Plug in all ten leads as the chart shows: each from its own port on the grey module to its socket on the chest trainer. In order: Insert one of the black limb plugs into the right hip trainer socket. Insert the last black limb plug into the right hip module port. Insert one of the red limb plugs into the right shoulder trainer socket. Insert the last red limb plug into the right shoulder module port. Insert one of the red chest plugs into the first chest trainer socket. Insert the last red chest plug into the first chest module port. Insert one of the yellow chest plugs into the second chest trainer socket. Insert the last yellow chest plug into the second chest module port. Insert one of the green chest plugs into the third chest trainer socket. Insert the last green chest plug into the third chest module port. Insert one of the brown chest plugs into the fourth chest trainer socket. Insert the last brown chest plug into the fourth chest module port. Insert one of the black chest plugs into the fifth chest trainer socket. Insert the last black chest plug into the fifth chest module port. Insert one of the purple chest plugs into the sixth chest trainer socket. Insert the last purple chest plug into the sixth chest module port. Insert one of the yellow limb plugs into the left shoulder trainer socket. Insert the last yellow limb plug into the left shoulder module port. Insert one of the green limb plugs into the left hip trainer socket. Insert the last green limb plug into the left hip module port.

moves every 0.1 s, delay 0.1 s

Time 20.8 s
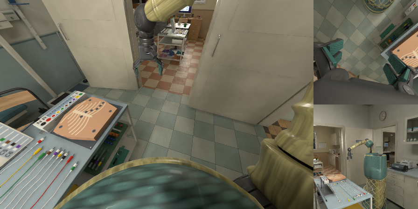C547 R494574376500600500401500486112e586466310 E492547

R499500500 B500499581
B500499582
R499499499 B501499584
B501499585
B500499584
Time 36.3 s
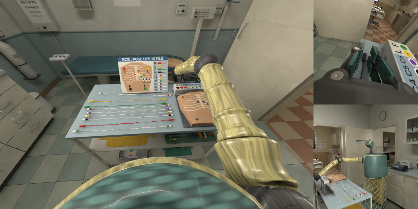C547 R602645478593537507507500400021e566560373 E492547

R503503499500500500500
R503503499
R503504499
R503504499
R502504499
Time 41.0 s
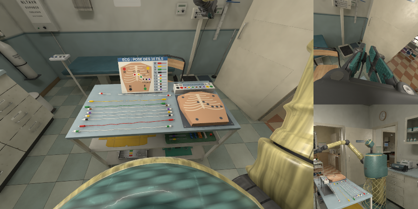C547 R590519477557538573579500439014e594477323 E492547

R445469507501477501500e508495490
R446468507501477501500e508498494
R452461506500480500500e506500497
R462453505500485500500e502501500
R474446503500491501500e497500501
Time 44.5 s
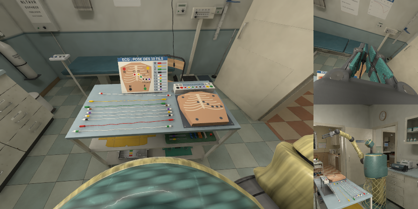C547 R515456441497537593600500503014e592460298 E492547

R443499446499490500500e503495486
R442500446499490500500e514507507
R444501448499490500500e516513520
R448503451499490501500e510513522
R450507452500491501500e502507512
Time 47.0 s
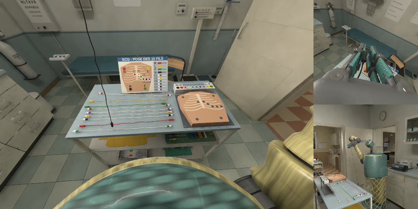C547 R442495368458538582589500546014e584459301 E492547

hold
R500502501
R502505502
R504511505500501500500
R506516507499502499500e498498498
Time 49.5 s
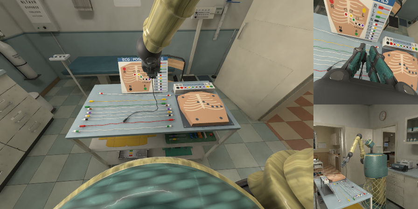C547 R499575381500577564600501498014e549448274 E492547

R533527489488511500500e498503509
R533525488487511501500e504502512
R533524486487512502500e508502513
R533523485487512503500e512503514
R533522485486513504500e513503514
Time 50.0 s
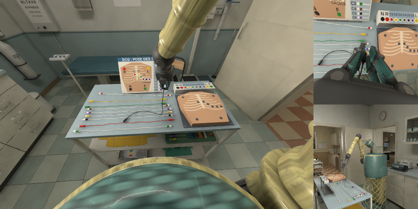C547 R519591374510590541597501475014e548449278 E492547

R532520484486514504500e514504514
R531518484487514505500e514504513
R530516485487515506500e513503513
R529513485487516506500e513503513
R527512486488516506500e512504511
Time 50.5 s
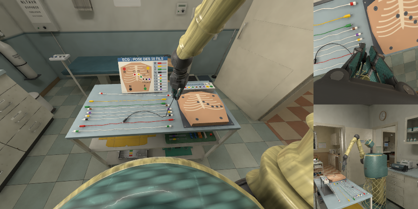C547 R537601366508599515586501449014e555451286 E492547

R526510487489516507500e511504509
R526509488490517508500e510504509
R525507490491517508500e508503509
R523506492492516508500e507503508
R522504493493516508500e506503507
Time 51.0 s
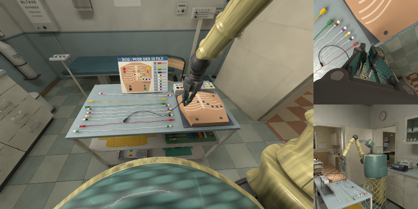C547 R551606359494600496566501425014e562452291 E492547

R522503494494517508500e505503506
R522502496495517507500e504503506
R521502497496515507500e503503506
R520501497496514506500e502502506
R519500498497514505500e502502505
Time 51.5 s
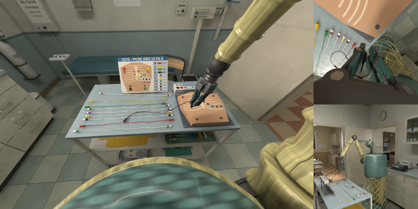C547 R563608357477597490540501408014e565454294 E492547

R518499499498514505500e502502504
R518498500499513505500e501502504
R516498500499511504500e500502504
R514499500499509504500e500502504
R512499500499508503500e500502503
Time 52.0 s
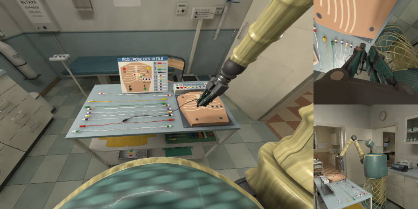C547 R572607357467594494519500402014e567455296 E492547

R510498501500507502500e501501502
R507498500500505502500e500501502
R505499500500503501500e500501502
R503500500500502500500e500501501
hold
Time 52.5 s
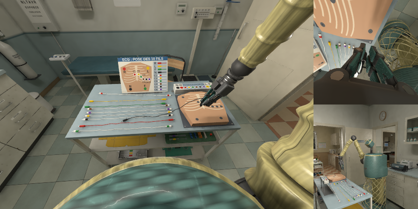C547 R577607357462592497507500400014e567455297 E492547

hold
R499499500
hold
R499504500
R500512500
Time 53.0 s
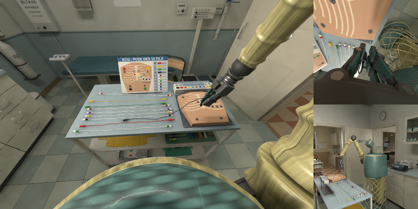C547 R577607357462593498507500400014e567455297 E492547

R500523500e514510517
R500533500e519515525
R499539500e523518528
R499540500e525520528
R499534499e523519524
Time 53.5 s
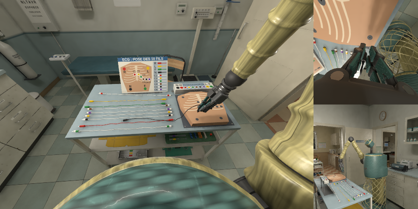C547 R577623357462592497507500400014e575462308 E492547

R499525499e518515517
R499514500e510509510
R500505500e504504504
Re501501500
hold
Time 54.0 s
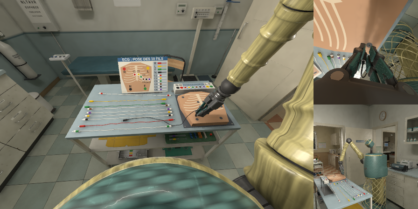C547 R577633357462593497507500400014e583468316 E492547

R500499499500500501500
hold
hold
R503502498
R506505497e503502503
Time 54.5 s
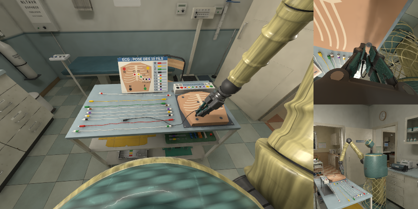C547 R577632357461592497507500400014e584468316 E492547

R507506496
R507506496500500499500
R504506497
R501506499
R499507500
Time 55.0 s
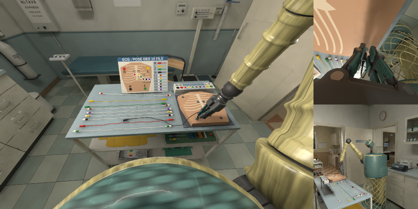C547 R580636355462593497507500400014e587470318 E492547

R499507500
R500505499
hold
hold
hold
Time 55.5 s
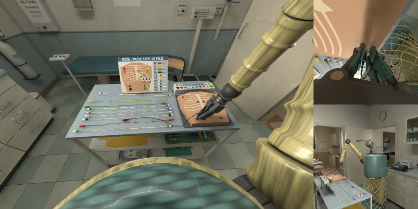C547 R580638355462592498507500400014e590472319 E492547

R499502500
R499505500
R499507500500500500500
R499509500
R499510500
R500508500
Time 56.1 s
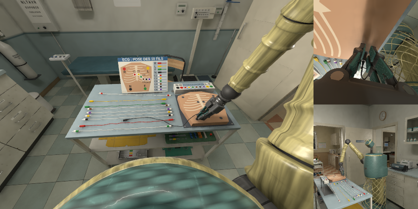C547 R580640356461592498507500400014e591473320 E492547

R500508501500500499500
R500507501500500500500
R500505501500500499500e497501503
R500501501e490498502
R499499501500501497500
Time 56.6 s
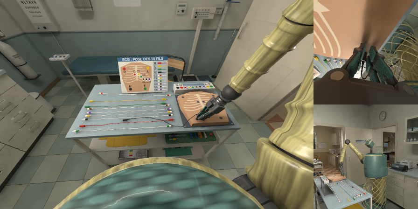C547 R580640356459591497507500400014e593474321 E492547

R499497501501500497500
hold
hold
hold
R500500500500500500500
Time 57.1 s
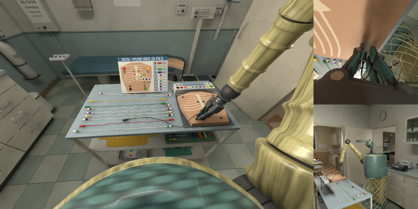C547 R580640355462593497507500400014e590473320 E492547

hold
hold
hold
R499500500500500500510
R499500500500500500507
hold
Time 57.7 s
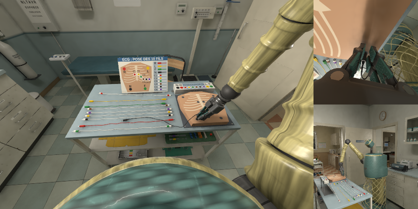C547 R580640355462592497507500400019e590473321 E492547

hold
hold
Re508500496
R500499500500501500500e519500492
Re523501490
Re522502491
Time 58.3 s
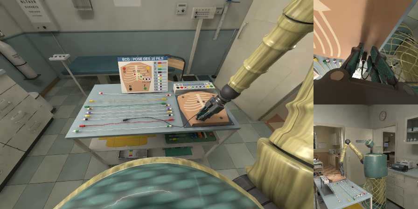C547 R580640355462593498507500400021e594473319 E492547

Re521503492
R500497500e518501491
R503488500
R506476500
R507462501500500499500
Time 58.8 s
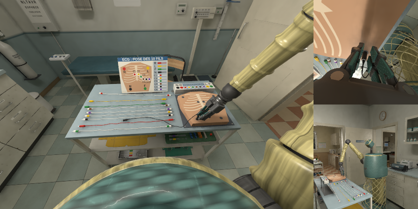C547 R580638355462592498507500400021e603473313 E492547

R506453502500501496500
R495447507500505492500e457466462
R481449512499511488500e451469462
R470464514498518485500e435477477
R463481515497522484500e420487493
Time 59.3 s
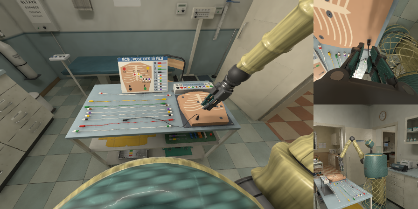C547 R580613359472596501498500400021e585457295 E492547

R460492515496526484500e415496503
R462496513495528485500e417503506
R464498511494529486500e423510508
R465499511492529487500e431516510
R464499512491529488500e438520512
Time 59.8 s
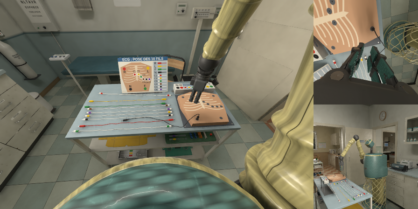C547 R560607366502600499451500413021e540456295 E492547

R463500512490529489500e453521516
R464500511489530491500e474519521
R465500510488530492500e493517526
R465501509487529494500e508515531
R465502508486529495500e522514536
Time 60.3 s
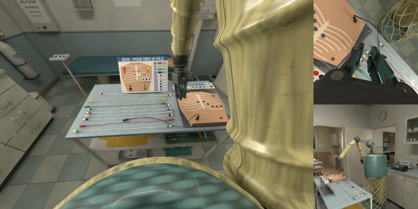C547 R540607372514596475412501453021e519466304 E492547

R466502507485530497500e524516537
R466502506485530499500e513519533
R466503504485529501500
R466504502485529502500
R468504500485530504500
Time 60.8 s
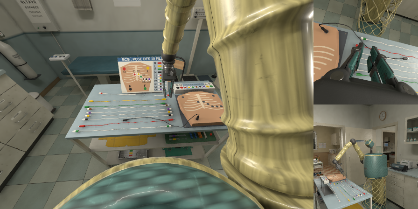C547 R520608375498584446400501506021e524475321 E492547

R469504498486530506500
R470505497487530507500
R470505495487531509500e523507515
R471506494488531511500
R472507492489530511500
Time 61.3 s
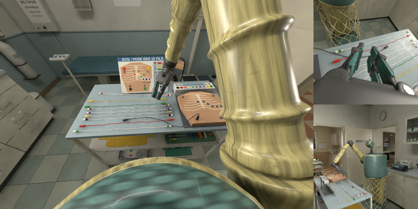C547 R503611374457566438418501558021e532482332 E492547

R471510491491530512500
R467513490493531513500e533505511
R461519488495529512500e527511514
R455526485496525511500e520519520
R452534485498516507500e503528524
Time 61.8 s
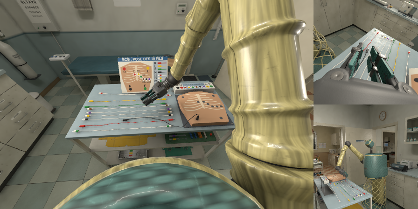C547 R484618368418544464460500592021e546486339 E492547

R454539488500508503500e486532524
R459539489e479533522
R465536490e480532519
R475529493e484525514
R484520496e489518510
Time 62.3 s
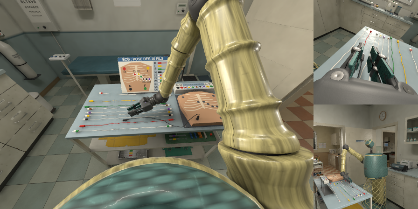C547 R462636361411537475473500596021e540502351 E492547

R492510498e495509505
R498504499500501500500e498503501
hold
hold
hold
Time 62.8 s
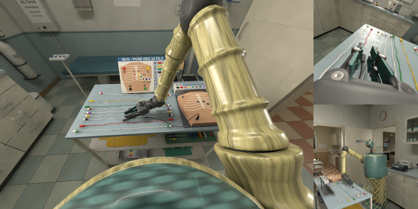C547 R456643360410537476474500597021e536507353 E492547

hold
R499505498
R496510497
R494511497
R493509499
R494509500
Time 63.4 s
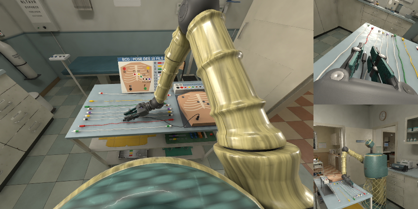C547 R454647359410537476474500597021e535510355 E492547

R495508500
R497505500
hold
R499502500501500499500
R499502500501500499479
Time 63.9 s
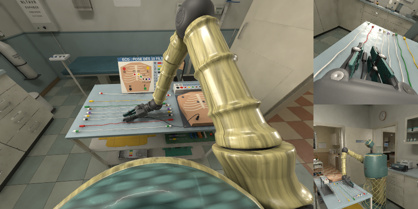C547 R452650359410537475474500596021e534514356 E492547

hold
hold
hold
hold
hold
R501493502
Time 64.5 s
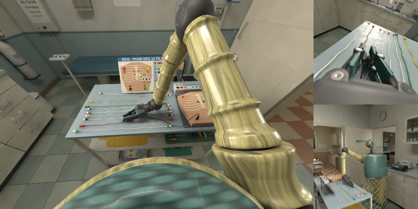C547 R452650359411537475473500596014e534513356 E492547

R504484504e502484492
R507471505501500499500e502473485
R508462506501499497500e507463478
R509453507502498490500e521450469
R509448508504496483500e525442460
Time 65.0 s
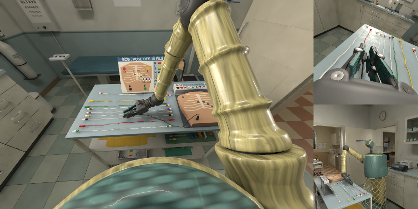C547 R455638361411540476474499596014e536502350 E492547

R509450510508490478500e489440446
R509458510510484477500e457450440
R507467510510479478500e446467446
R510474510510476480500e458482461
R514479511510474484500e477490477
